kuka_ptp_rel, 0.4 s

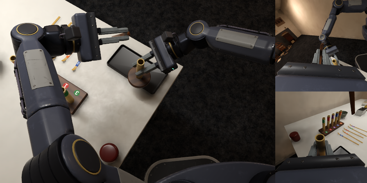R joints -12 69 26 66 27 47 79, 501 238 170, -22 87 -45, 97 26 3, 24. L joints 32 25 9 74 48 91 41, 513 275 364, 22 -92 -32, -86 -3 -51, 9. Torso joints 508. Camera 168 269 901, 33 -3 -94, -10 -100 0

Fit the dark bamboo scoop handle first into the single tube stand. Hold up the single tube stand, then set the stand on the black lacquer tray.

R: GRIP(0.0)
L: PTP_REL {A1 1.50, A2 -6.39, A3 -0.39, A4 13.93, A5 10.79, A6 -9.21, A7 5.05}
L: GRIP(6.1)
